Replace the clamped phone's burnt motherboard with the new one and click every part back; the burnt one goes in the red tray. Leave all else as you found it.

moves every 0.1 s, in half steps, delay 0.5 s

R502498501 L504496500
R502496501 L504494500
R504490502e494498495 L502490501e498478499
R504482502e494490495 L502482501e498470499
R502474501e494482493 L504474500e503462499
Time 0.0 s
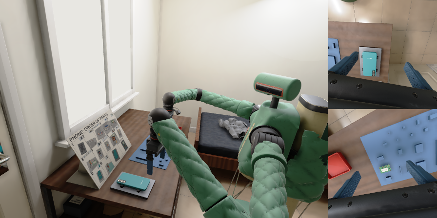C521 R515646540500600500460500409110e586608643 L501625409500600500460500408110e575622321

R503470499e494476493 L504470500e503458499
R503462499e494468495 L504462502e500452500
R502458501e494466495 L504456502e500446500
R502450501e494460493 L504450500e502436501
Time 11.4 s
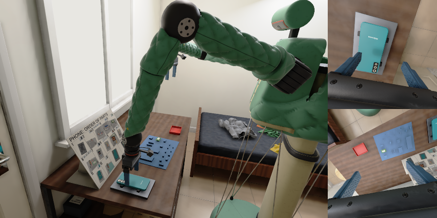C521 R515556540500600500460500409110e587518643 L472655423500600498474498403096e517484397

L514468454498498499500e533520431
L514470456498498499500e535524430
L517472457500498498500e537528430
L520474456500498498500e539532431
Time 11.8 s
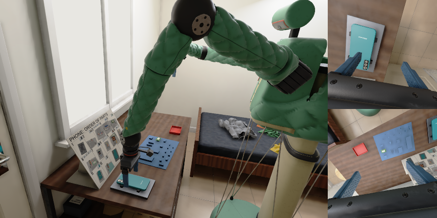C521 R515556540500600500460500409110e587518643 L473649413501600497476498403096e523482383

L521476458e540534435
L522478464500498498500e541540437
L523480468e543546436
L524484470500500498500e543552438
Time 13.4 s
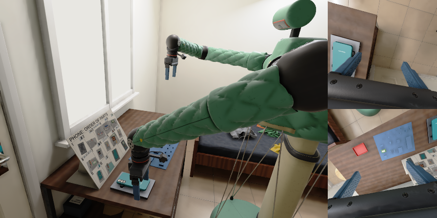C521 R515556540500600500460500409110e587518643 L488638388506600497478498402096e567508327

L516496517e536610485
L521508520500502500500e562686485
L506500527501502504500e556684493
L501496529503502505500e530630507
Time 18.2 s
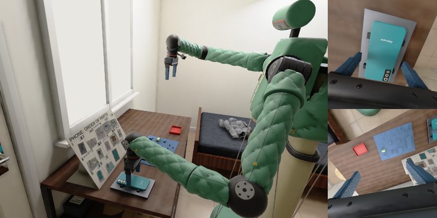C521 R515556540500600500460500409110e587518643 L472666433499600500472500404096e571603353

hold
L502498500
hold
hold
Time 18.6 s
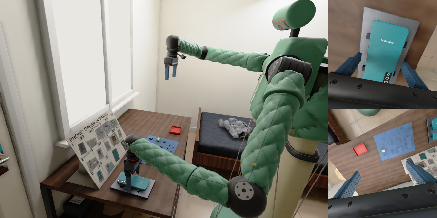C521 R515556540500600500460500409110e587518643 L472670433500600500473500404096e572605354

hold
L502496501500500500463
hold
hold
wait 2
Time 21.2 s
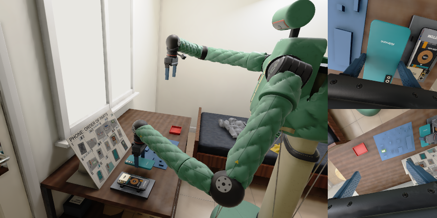C521 R515556540500600500460500409110e586518643 L477664464500600500471500404076e564614372

L506532525500502500500
L504524507
L502510500
L502502500
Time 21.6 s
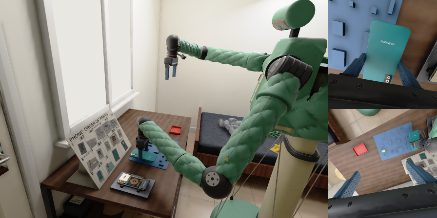C521 R515556540500600500460500409110e586518643 L480667483500600500470500405076e560621386

hold
hold
hold
hold
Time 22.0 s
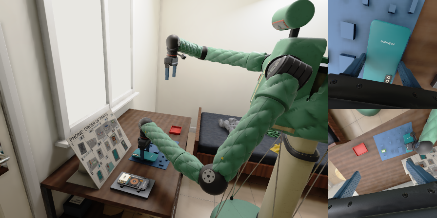C521 R515556540500600500460500409110e586518642 L481674491500600500469500405076e560624392

hold
L501500498
L503504497
L503506497
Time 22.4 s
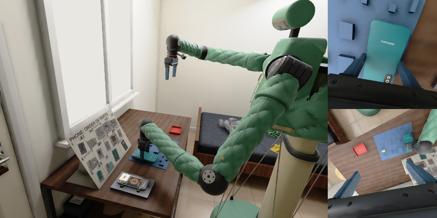C521 R515556540500600500460500409110e586518642 L481674491500600500469500405076e560625392

L502504500
L502502501
L502500501
hold
L502498500500500500516
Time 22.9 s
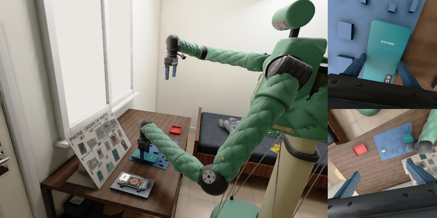C521 R515556540500600500460500409110e586518642 L481675490500600500469500405076e561625392

hold
hold
L502498501
L502494501
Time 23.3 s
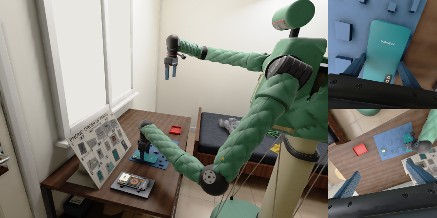C521 R515556540500600500460500409110e586518642 L481676490500600500469500405076e561625392

L502482501
L501468498
L503458485
L507452468500500500481
L508460438500498500500
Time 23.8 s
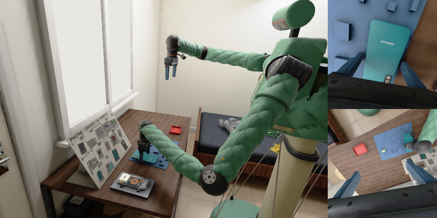C521 R515556540500600500460500409110e586518642 L481677490500600500469500405092e561625392

L510472413
L512484403500498500500
L511490401
L509492401500498500500
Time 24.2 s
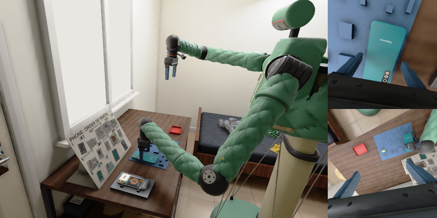C521 R515556540500600500460500409110e586518642 L481671489500600500469500405092e560623390

L509494401
L510498405
L510500403500498500500
L510502405
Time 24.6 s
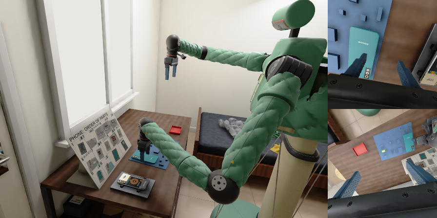C521 R515556540500600500460500409110e586518642 L483665472500600500470500405073e565618375

L509504418498498499500
L507510435
L506514455500498500500
L503510479
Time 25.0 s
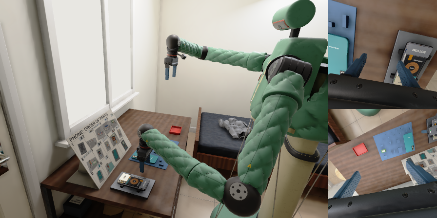C521 R515556540500600500460500409110e587518643 L485665450500600501471500404073e573609358

L503506493
hold
hold
hold
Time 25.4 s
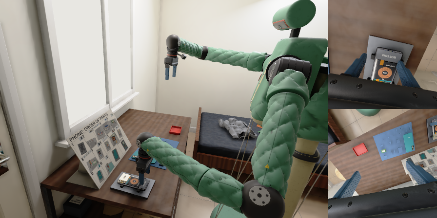C521 R515556540500600500460500409110e587518643 L487667432500600500472500404073e579601345

hold
L504500501
L504504501
L502506501
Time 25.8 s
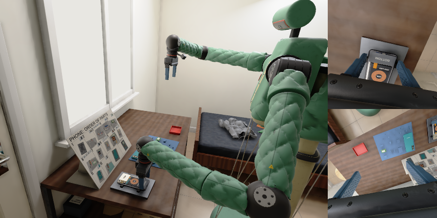C521 R515556540500600500460500409110e587518643 L487669429500600500473500404073e580600344

L502504501
L502502500
L504500499
hold
hold
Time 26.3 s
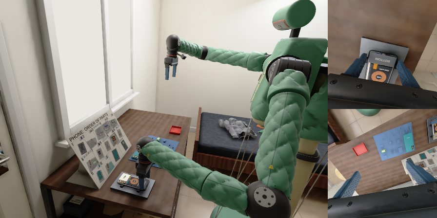C521 R515556540500600500460500409110e587518643 L487670429500600500473500404073e581600344

hold
L502496500498500500475
hold
hold
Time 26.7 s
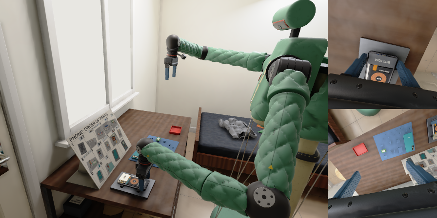C521 R515556540500600500460500409110e587518643 L487671429500600500473500404073e581601344

hold
hold
hold
L502482501
L502468501
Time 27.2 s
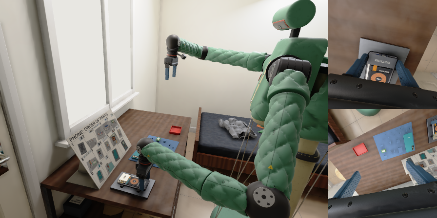C521 R515556540500600500460500409110e587518643 L487671429500600499473500404065e581601344

L503464503
L504468507
L509476531
L518484557
L523492581
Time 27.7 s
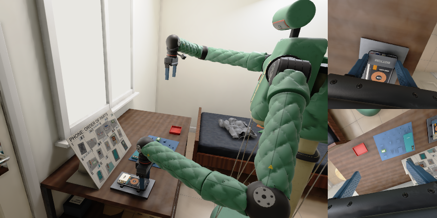C521 R515556540500600500460500409110e587518643 L487669429500600499473499404064e581600344

L524494591
L525496599
L525496597502502500500
L526496594
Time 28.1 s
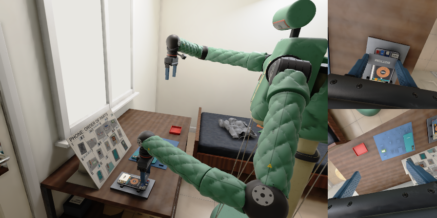C521 R515556540500600500460500409110e587518643 L488663434500600500473500404064e579599344

L527496598
L527498596
L527498596500502502500
L525500597
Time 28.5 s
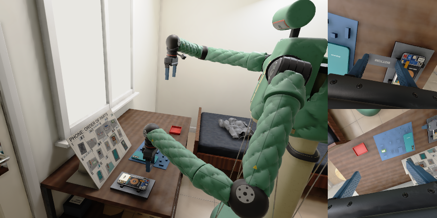C521 R515556540500600500460500409110e587518643 L493663454500600499473499404064e575609355

L525500595
L527500596
L527500598
L526502594500502500500
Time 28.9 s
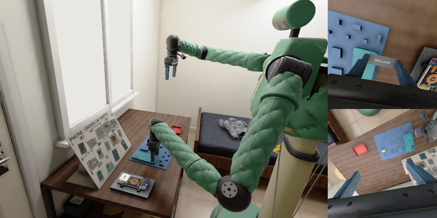C521 R515556540500600500460500409110e586518643 L498663475500600500472500404064e571618370

L525502597
L525504597
L525504597
L527506596500502500500
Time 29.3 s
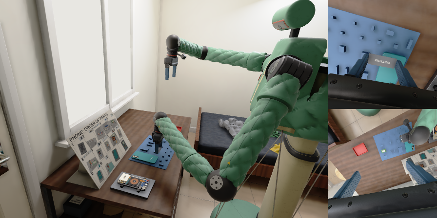C521 R515556540500600500460500409110e586518642 L503664496500600500471500404064e567626387

L527508596
L526514591
L521518579
L516526552
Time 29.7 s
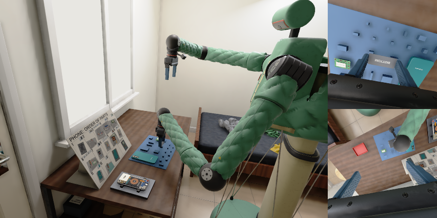C521 R515556540500600500460500409110e586518642 L507665518500600500470500404064e564632405

L508530525502502501500
L504522507
L502510501500500500500
L502504500
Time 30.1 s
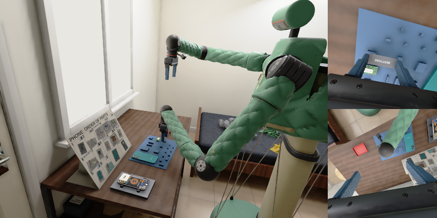C521 R515556540500600500460500409110e586518642 L512668538500600500469500405064e563636423

hold
hold
hold
hold
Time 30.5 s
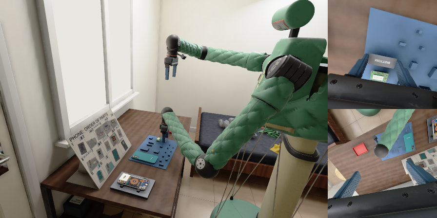C521 R515556540500600500460500409110e586518642 L514674544500600500469500405064e564638429

hold
L500498498
hold
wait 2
L502498501
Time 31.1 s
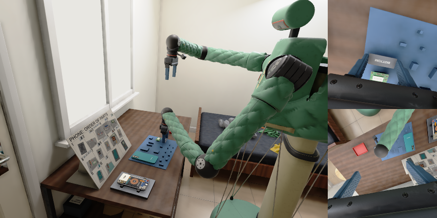C521 R515556540500600500460500409110e586518642 L514675543500600500469500405064e564638429

L504500501
hold
L502498500500500500510
L502498500500500500508
hold
L502498500
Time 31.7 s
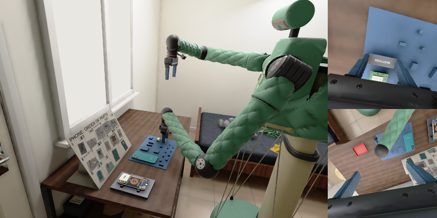C521 R515556540500600500460500409110e586518642 L513675543500600500469500405064e564638429

L502496500
L502484500
L501470496e482490504
L493464479
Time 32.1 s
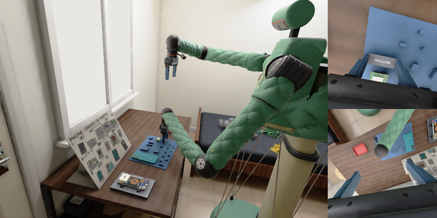C521 R515556540500600500460500409110e586518642 L513675543500600500469500405065e564638429

L484466457500500500483
L476472432
L472480414500498500500
L468486409
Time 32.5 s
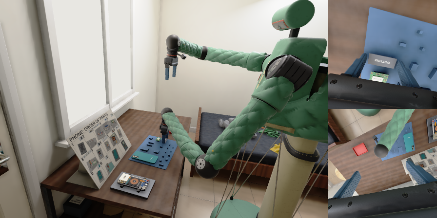C521 R515556540500600500460500409110e586518642 L514674543500600500469500405072e564638429

L469488411
L466490409
L466492409
L468494409498498500500
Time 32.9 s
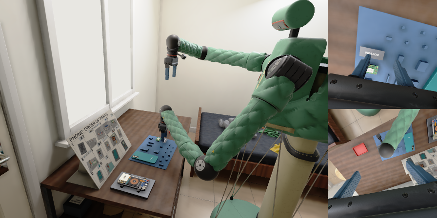C521 R515556540500600500460500409110e586518642 L510668534500600500469500405055e562635421

L468494407
L468496407
L466494407
L466494409500498500500
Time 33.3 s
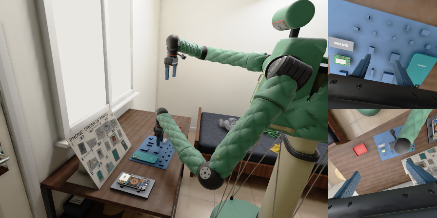C521 R515556540500600500460500409110e586518642 L503665514500600500470500405055e563631404

L468496409
L468498409e502464446
L468498409
L466496409
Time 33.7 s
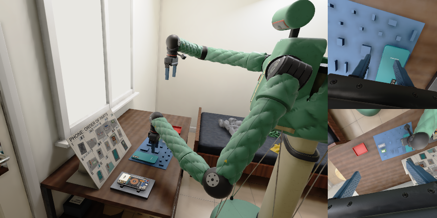C521 R515556540500600500460500409110e586518642 L495665493500600500471500404055e564626388

L469498411500498500500
L468500409
L468500409
L469500413
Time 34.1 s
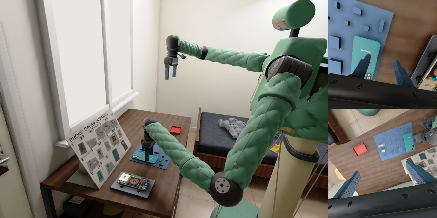C521 R515556540500600500460500409110e586518642 L488665472500600500471500404055e567618373

L471502423
L479506439500498502500
L486510458
L495508479498498500500
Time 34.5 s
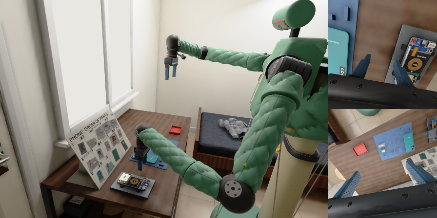C521 R515556540500600500460500409110e586518643 L480665452500600500472500404055e569610361

L501504496
L502502501
hold
hold
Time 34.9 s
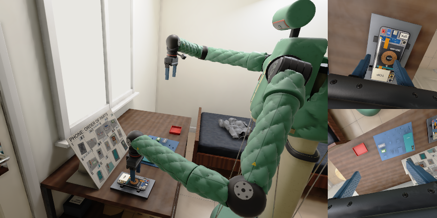C521 R515556540500600500460500409110e587518643 L474667435500600500473500404055e572604353

hold
hold
hold
L502494501
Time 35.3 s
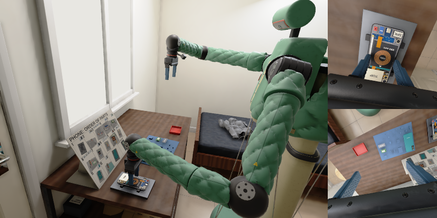C521 R515556540500600500460500409110e587518643 L473669432500600500473500404055e572604353

hold
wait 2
L504500501
L504504501
L502506501
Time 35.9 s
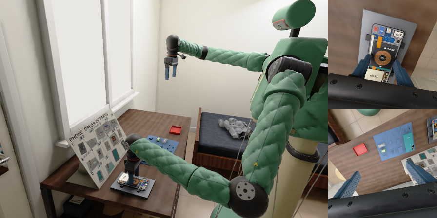C521 R515556540500600500460500409110e587518643 L473669432500600500473500404055e572604353

L502506501
L502504500
L502504500
L502502500
L502502501
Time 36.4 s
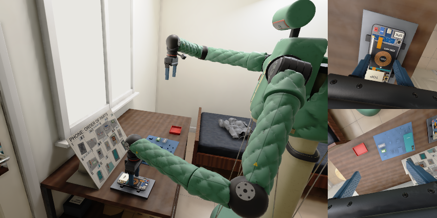C521 R515556540500600500460500409110e587518643 L473670432500600500473500404055e572604353

hold
hold
L502502501500500500476
hold
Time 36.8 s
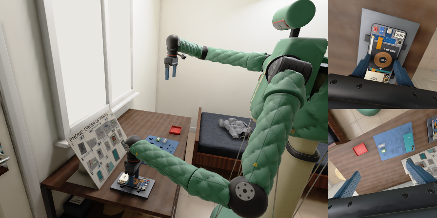C521 R515556540500600500460500409110e587518643 L473671432500600500473500404055e572605354

hold
hold
hold
hold
hold
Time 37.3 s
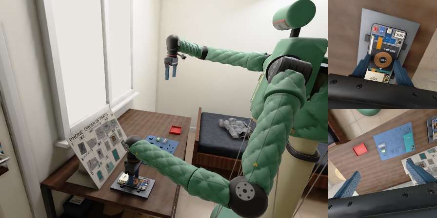C521 R515556540500600500460500409110e586518643 L473671432500600500473500404055e572605354

hold
L504484501
L504466501
L505458503
L506464509
L513474530500502500500
L522484557
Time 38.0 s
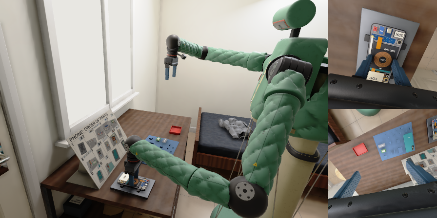C521 R515556540500600500460500409110e586518643 L473671432500600500473500404047e572605354

L530492581
L535494595
L539498604500502500500
L539498602
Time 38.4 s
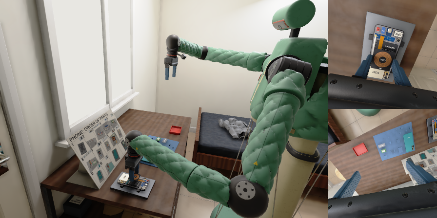C521 R515556540500600500459500409110e587518643 L473664434500600500473500404047e571603352

L541500603
L538502602500502500500
L538504600
L538504602502502500500
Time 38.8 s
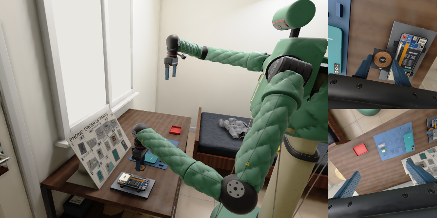C521 R515556540500600500460500409110e587518643 L480663452500600499472499404047e569609360

L538508600
L538512598
L536516590500502502500
L531518577
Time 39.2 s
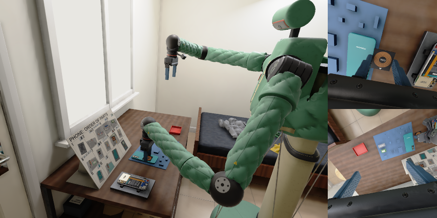C521 R515556540500600500460500409110e586518643 L487664475500600499471499404047e566617373

L520526551500502500500
L513532528
L506524509
L502510501
